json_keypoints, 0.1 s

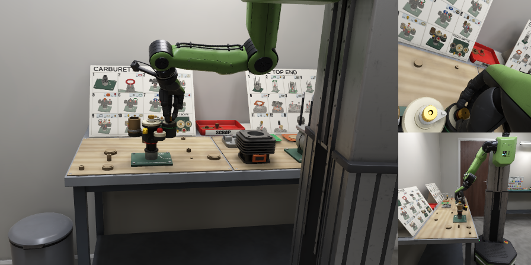R 291 -405 144, 2 4 -100, -33 -94 -5, 15, tips 12 31 124, 24 62 125, 6 61 124, -10 41 59. Base. Camera 221 719 414, -2 -96 -27, -100 1 4
{"arm": {"points": [289.4, -410.1, 263.8, 297.3, -388.3, 144.8, 285.5, -421.4, 143.1], "thumb": [12.2, 31.2, 123.9], "index": [23.8, 61.8, 124.8], "middle": [5.6, 60.9, 123.8], "ring": [-10.0, 40.8, 59.0]}, "base": [0.0, 0.0, 0.000]}

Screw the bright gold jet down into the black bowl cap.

{"arm": {"points": [290.8, -412.5, 263.6, 290.3, -388.8, 144.6, 290.4, -424.3, 142.9], "thumb": [12.6, 31.8, 123.8], "index": [23.7, 61.7, 124.8], "middle": [5.5, 61.4, 123.8], "ring": [-9.9, 40.6, 58.3]}, "base": [-0.1, 0.0, 0.000]}
